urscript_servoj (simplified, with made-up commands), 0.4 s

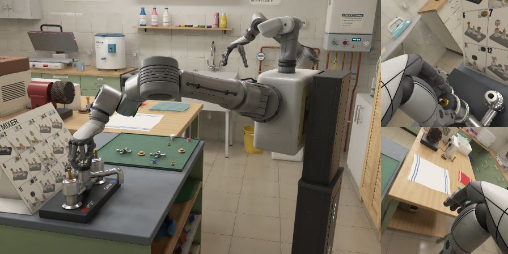R joints 27 97 16 111 -84 93 -150, 446 -400 1237, 0 0 -100, 100 0 0, 104, tips 9 -10 133, 25 112 135, 7 113 135, -11 113 131. L joints 92 94 -108 119 67 -88 133, 532 568 997, 0 0 -100, -4 -100 0, 28, tips 15 -29 134, 25 -71 136, 6 -74 135, -11 -44 70. Torso joints 698. Base. Camera -351 1361 1464, 49 -82 -28, -86 -52 2
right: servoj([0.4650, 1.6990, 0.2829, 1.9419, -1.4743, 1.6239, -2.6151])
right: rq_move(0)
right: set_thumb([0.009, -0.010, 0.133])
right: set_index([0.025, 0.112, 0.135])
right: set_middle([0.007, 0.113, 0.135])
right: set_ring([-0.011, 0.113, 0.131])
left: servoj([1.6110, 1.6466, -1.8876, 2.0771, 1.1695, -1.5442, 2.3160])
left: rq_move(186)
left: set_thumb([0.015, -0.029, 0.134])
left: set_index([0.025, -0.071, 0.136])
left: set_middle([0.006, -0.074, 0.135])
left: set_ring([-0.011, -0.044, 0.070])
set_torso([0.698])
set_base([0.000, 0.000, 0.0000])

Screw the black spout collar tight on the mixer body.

right: servoj([0.4664, 1.6999, 0.2794, 1.9407, -1.4741, 1.6221, -2.6159])
left: servoj([1.5216, 1.8516, -1.8764, 2.1742, 0.8967, -1.0616, 1.6892])
left: rq_move(227)
left: set_thumb([0.018, -0.063, 0.120])
left: set_index([0.023, -0.054, 0.130])
left: set_middle([0.006, -0.057, 0.128])
left: set_ring([-0.011, -0.043, 0.065])
set_base([0.000, 0.000, -0.0003])
